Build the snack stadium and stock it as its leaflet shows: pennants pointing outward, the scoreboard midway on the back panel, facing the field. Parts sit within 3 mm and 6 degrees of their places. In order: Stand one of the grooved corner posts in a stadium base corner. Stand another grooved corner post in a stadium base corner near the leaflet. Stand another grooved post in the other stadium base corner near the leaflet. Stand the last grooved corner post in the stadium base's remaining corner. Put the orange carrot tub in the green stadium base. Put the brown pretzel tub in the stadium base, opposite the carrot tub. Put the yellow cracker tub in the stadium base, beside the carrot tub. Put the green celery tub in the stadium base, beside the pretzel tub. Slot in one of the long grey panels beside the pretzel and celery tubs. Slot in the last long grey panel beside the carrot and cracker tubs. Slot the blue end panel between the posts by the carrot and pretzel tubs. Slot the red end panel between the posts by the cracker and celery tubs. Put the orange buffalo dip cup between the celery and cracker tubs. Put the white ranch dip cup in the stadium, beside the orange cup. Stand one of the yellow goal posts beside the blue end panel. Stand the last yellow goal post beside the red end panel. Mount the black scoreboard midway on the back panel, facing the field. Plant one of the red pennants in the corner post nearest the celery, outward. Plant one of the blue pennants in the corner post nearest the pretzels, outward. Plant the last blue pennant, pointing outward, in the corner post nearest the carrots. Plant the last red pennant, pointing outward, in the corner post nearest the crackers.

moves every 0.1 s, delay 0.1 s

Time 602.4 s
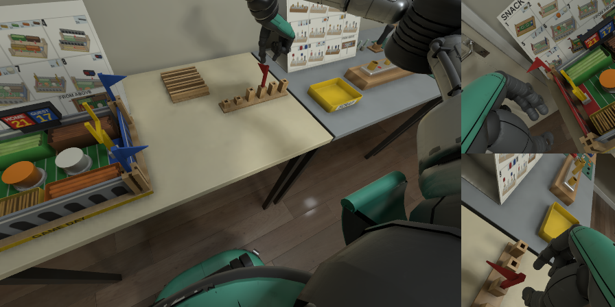C556 R540576391501600499590500544014t515526624i515567625m507543574r490540566l478539560e576524320 L372542258503600500544499410022t515472624i524435626m506435626r490460566l479461559e395526160 E474548

R501523501
R500521500499500500500
R500513500
Re499498500
hold
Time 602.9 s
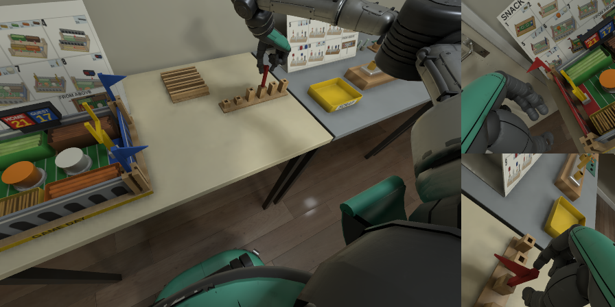C556 R540585391502600497590500544014t515526624i515567625m507543574r490540566l478539560e575526320 L372542258503600500544499410022t515472624i524435626m506435626r490460566l479461559e395526160 E474548

hold
Rt505505501i502497501
Rt504504501
Rt503504501
Rt501507500i502495499
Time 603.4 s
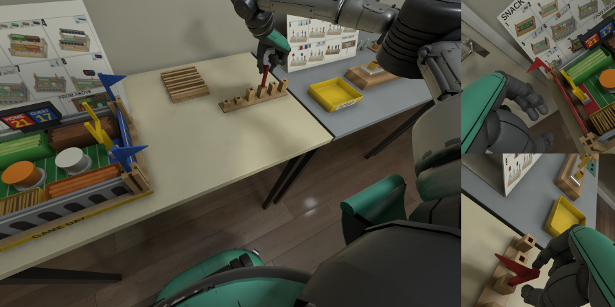C556 R540585391502600497590500544010t519530625i517565626m507543574r490540566l478539560e575526320 L372541258503600500544499410022t515472624i524435626m506435626r490460566l479461559e395526160 E474548

Rt501507500i502494499
Rt501508499
Ri501495499
Ri501495499
Rt500505499i501494499
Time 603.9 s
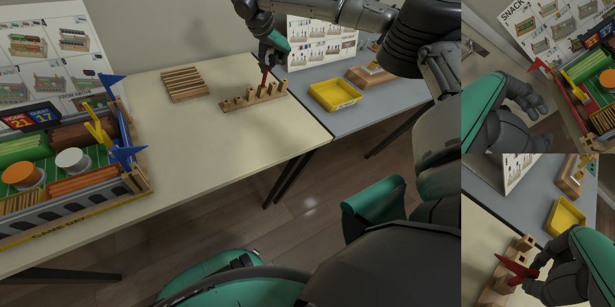C556 R540585391502600497590500544000t520537625i519559625m507543574r490540566l478539560e575526320 L372542258503600500544499410022t515472624i524435626m506435626r490460566l479461559e395526160 E474548

Rt501507498i501494498
Ri501494498
hold
R500498500t501508498
R500491500t502508497
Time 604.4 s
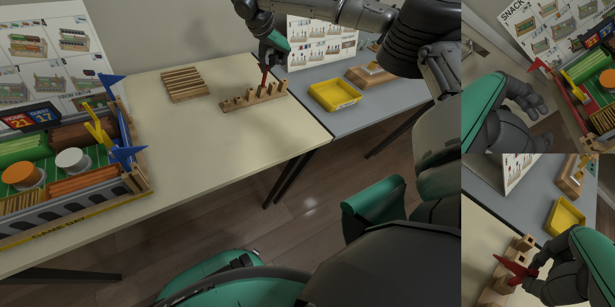C556 R540585391502600497590500544000t520538625i521558625m507543574r490540566l478539560e575526320 L372542258503600500544499410022t515472624i524435626m506435626r490460566l479461559e395526160 E474548

R500483500
R500477500
R500475500
R500474500
R500474500
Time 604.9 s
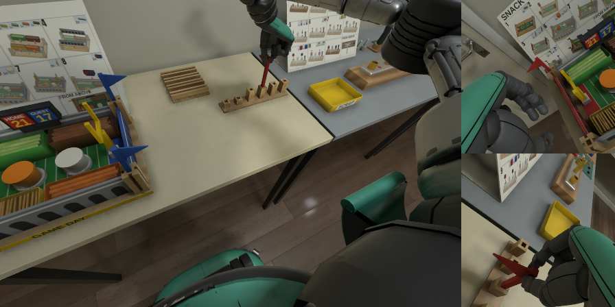C556 R540575391502600497590500544000t522538624i521559626m507543574r490540566l478539560e575522320 L372541258503600500544499410022t515472624i524435626m506435626r490460566l479461559e395526160 E474548

R500477500
R500480500
R500488500
hold
hold
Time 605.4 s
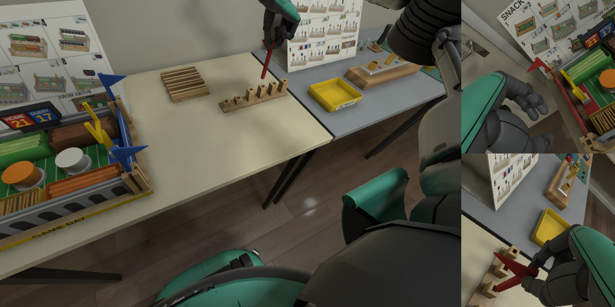C556 R540566391502600497590500544000t522538624i521559626m507543574r490540566l478539560e575520320 L372542258503600500544499410022t515472624i524435626m506435626r490460566l479461559e395526160 E474548

hold
B500502500
B499508500
B498516500
B497525500
B497533500
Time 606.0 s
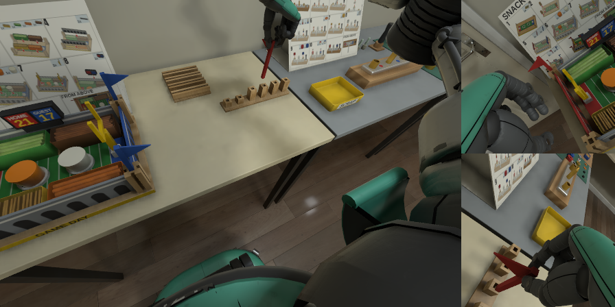C556 R540567391501600497590500544000t522538624i521559626m507543574r490540566l478539560e574520319 L372541258502600500544499410022t515472624i524435626m506435626r490460566l479461559e394526159 E474548

R498498498 B496540500
B496546500
B495552500
B494556500
B494558500
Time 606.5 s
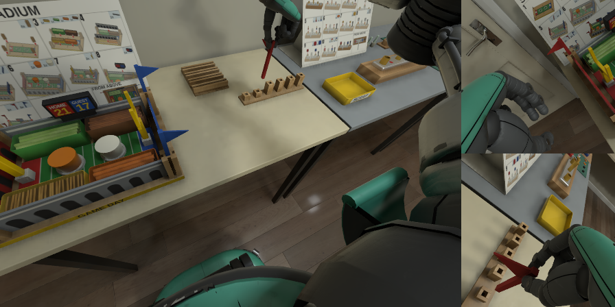C556 R540566391501600497590500544000t522538624i521559626m507543574r490540566l478539560e572520318 L372541258502600500544499410022t515472624i524435626m506435626r490460566l479461559e392526158 E474548

B494560501
B494560501
B494558500
B495555500
B495552500
